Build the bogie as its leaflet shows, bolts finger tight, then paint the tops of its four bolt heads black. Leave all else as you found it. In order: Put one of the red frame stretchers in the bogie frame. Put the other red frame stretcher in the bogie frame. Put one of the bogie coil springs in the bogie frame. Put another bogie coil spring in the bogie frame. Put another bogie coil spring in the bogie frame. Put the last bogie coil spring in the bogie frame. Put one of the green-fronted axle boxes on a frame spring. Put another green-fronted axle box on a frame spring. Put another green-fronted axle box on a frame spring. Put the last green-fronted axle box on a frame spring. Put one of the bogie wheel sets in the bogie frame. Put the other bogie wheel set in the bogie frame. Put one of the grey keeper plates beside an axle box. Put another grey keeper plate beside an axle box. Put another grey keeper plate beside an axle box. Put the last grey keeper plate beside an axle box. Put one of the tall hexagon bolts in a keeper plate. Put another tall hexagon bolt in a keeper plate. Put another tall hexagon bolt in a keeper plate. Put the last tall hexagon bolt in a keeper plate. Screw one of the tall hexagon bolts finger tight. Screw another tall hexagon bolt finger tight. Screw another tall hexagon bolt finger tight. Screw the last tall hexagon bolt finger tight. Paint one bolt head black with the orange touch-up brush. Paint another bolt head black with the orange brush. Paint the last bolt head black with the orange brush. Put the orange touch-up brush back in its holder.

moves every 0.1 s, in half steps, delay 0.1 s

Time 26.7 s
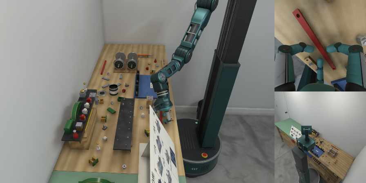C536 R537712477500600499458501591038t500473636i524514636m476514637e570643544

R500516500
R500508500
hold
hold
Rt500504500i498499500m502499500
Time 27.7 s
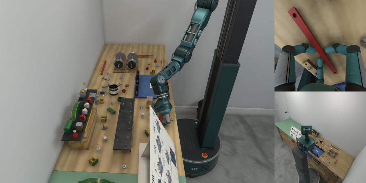C536 R537715477500600499458501591026t500479636i519511636m481511636e570643543

Rt500497500i496498500m504498500
Ri496498500m504498500
Ri496498501m504498501
Ri501500500m504498500
Rt500502500i498499499m501499499
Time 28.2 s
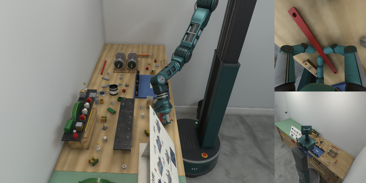C536 R536715477500600499458501591023t500476636i516509637m484509637e570643543

Rt500506498i494497496m505497496
Rt500508496i490494493m508495493
Rt500507496i489494493m510494493
hold
hold
hold
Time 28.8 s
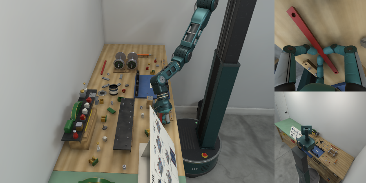C536 R537715477500600499458501591018t500483634i516509636m486508635e570643543

hold
R500494500
R500486500
R499478499
R499472501
R499452504500502500500
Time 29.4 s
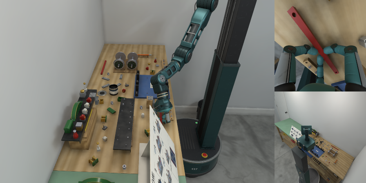C536 R536713477500600499458501591017t500484633i516510636m487508635e570644544

R500430511
R498412527500506500500
R498410549501512499500
R494420573501520499500
R492436592503524500500
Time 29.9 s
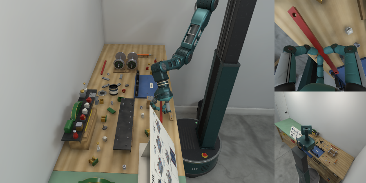C536 R536694484500600499464501593017t500484633i517510636m487507635e573649551

R493456605503528500500
R493470610500530500500
R492484614500532500500
R492490614501534499500
R492496614501538499500
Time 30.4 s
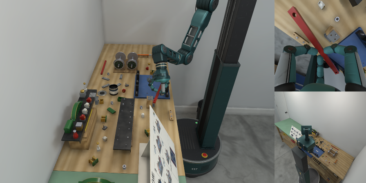C536 R534685511500600499489501599017t500484633i517510636m487507635e579658567

R492500614503540500500
R492500617503542500500
R492500614503542500500
R492500614501544499500
R490500616501546499500
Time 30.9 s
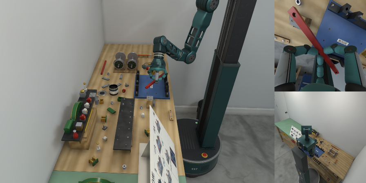C536 R532685540500600500524500597017t500484633i517510636m487507635e589663581

R490500616503550500500
R492500614503552500500
R489500614501552501500
R486502614501554501500
R487512613503554500500
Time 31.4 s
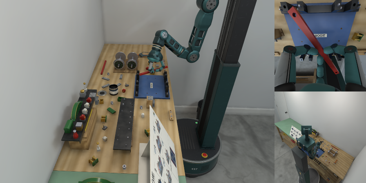C536 R530685566500600499560500580017t500484633i517510636m487507635e595664586

R489524609503552500500
R495550595503544500500
R498570575503536500500
R501572544503522500500
R500558520
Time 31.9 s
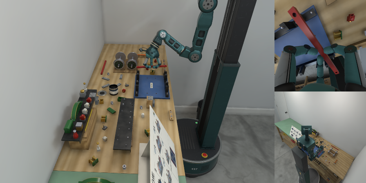C536 R529696593501600500588499547017t500484633i517510636m487507635e604665588

R500534506501502501500
hold
R499502499
R500500500
R500500500
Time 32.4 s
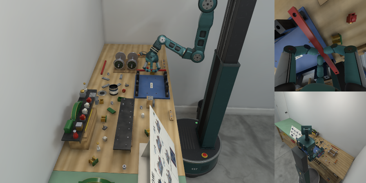C536 R529702594500600500589500545017t500484633i517510636m487507635e606665588

R500506497497502503500
R499512496494504506500
R500510497494504506500
hold
hold
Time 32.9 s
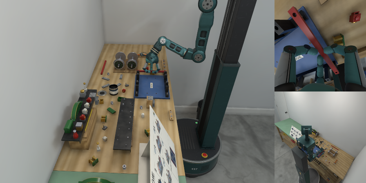C536 R529704593497600497590504543017t500484633i517510636m487507635e608665587

hold
hold
R499502501
R499512501
R501520501
R503524500
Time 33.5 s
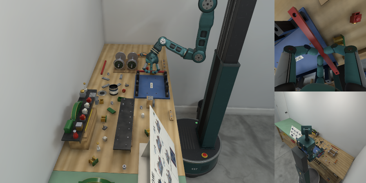C536 R528705593497600497590504543016t500484633i516509635m488507634e608665587

R503522500t500501500m507496496
hold
R500512500m504498499
hold
hold
R500502500
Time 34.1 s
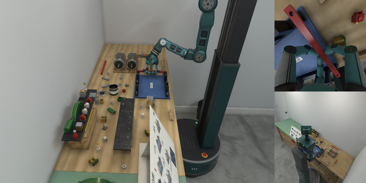C536 R528706593496600498590504543013t500485632i516509635m490506631e608665587

R501492501
R500486500
R500482500
R501484499
hold
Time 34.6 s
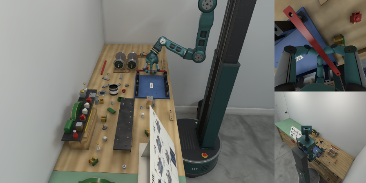C536 R528704593497600497590504543014t500485633i516509636m490506632e608665587

hold
hold
R499502501510502502500
R499502501517504503500
R497502500520506503500
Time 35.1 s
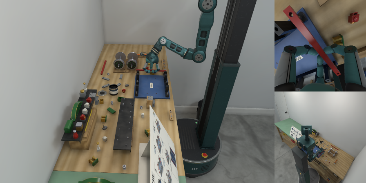C536 R528704594496600503591502542014t500485633i516509637m490506632e609665587

R497502500517506503500
R497502500511502503500
hold
R501498501503500500500
hold
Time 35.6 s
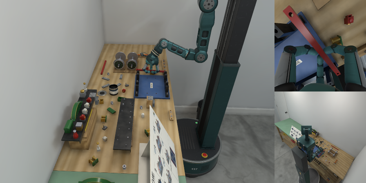C536 R528704594495599512592500540014t500485633i516509637m490506632e610665587

R501498499500500500500
hold
R500500500499500499500
R500500500499502499500
R500500500497502500500
hold
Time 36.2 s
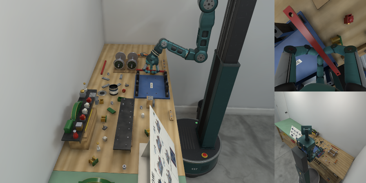C536 R528704594496599512592499540014t500485633i516509637m490506632e610665587

hold
hold
R507504499504500496500
R511508497509498494500
R510506496
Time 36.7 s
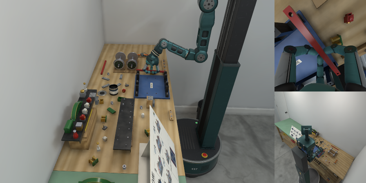C536 R529705594497599512592498539014t500485633i516509637m490506632e610665587

hold
hold
hold
R501504501
R501510501
R500514500499502499500
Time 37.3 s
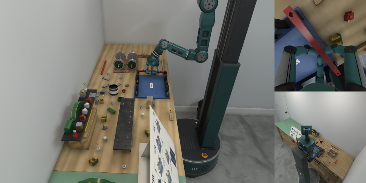C536 R530706594498599514592496540014t500485633i516509637m490506632e611665587

R501514499
R501512501
R501510501
hold
hold
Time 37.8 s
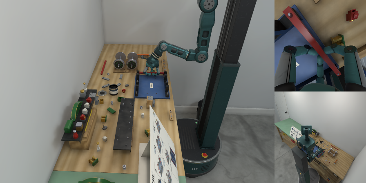C536 R529709594498599514592496539014t500485633i516509636m490506632e611664587

hold
R503500500
Rt500498501i493496495m499500500
Rt500493503i500500498m492504503
Rt500490503i506503500m488507504
Rt500491503i507504500m488507504
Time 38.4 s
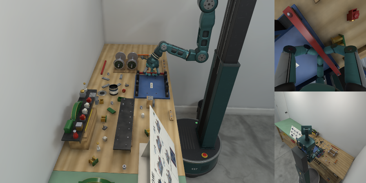C536 R530710594498599514592496539020t500480635i517510636m487508634e611664587

hold
Rt500498500
Ri501500500m499501500
R497498500
R500490500
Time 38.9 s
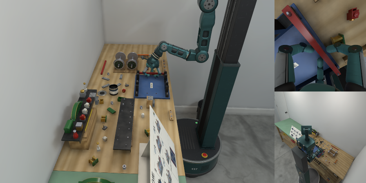C536 R530710594498599514592496539037t500473636i523514636m477513636e612664587

R500478500
R500456500
R500440500
R500454500
R500480500
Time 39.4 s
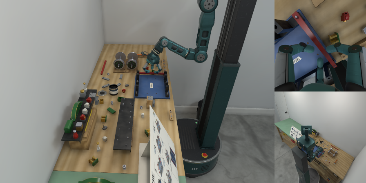C536 R530700594498599514592497539037t500473636i523514636m477513636e610665587

hold
hold
R490482504500502500500
R477460511499506501500
R450438524499512501500
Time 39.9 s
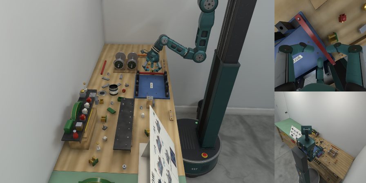C536 R528695595498599513593497538037t500473636i523514636m477513636e605665588

R426428533496516501500
R412420539494518500500t500499500
R410420540494518500500
R412420541496518501500
R413420540496518501500
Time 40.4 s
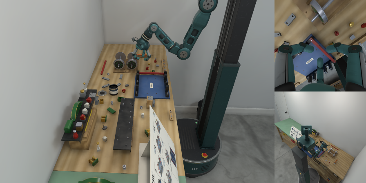C536 R507676604499600509597499523037t500472636i523514636m477513636e576659593

R413418540496516501500
R412420539496516501500
R412422539496516501500
R412420539496516501500
R412420541496514501500
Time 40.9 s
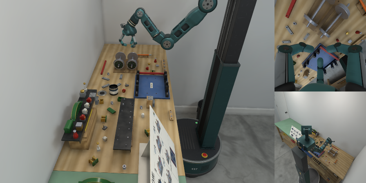C536 R487658613500600506599500510038t500472636i523514636m477513636e555647599

R412420541496514501500
R413420540496514501500
R416422537496514501500
R432438530496510501500
R452456522496508501500
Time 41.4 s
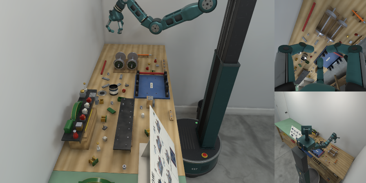C536 R464636624501600501600499497038t500472636i523514636m477513636e532618608

R476478510499504501500
hold
hold
hold
R500502500
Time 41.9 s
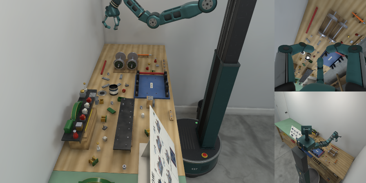C536 R461634625500600500600500495038t500472636i523514636m477513636e530613609

R499506501
R500514500e500516500
R500526500e500528500
R500538500e500540500
R500544500e500544500
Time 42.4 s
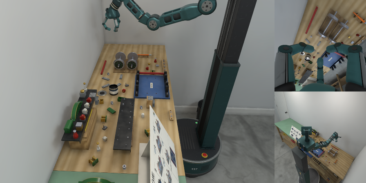C536 R461639625500600500600500495038t500472636i523514636m477513636e530618609

R500556500e503552500
R500556500e504552499
R500548500e501546499
R500542500e500544500
R500546500e500546500
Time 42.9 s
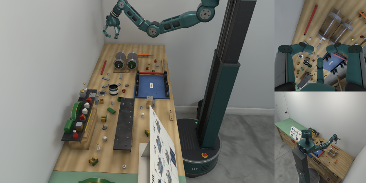C536 R461652625500600500600500495038t500472636i523514636m477513636e531631609

R500544500e500546500
R500544500e500546500
R500544500e500546500
R500546500e500546500
R500546500e500546500
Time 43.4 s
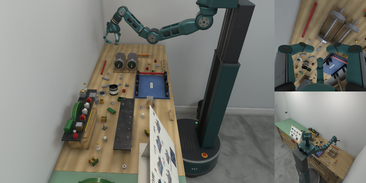C536 R461662625500600500600500495038t500472636i523514636m477513636e531640609

R500546500e500546500
R500546500e501546499
R500542500e500544500
R501544499e500546500
R500544500e500546500
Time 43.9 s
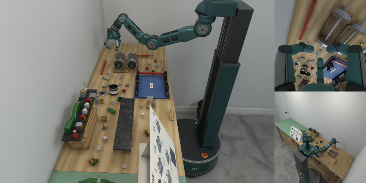C536 R461675625500600500600500495038t500472636i523514636m477513636e531654609

R500546500e500546500
R500546500e500546500
R500540500e500544500
R500532500e497536500
R500520500e497524500
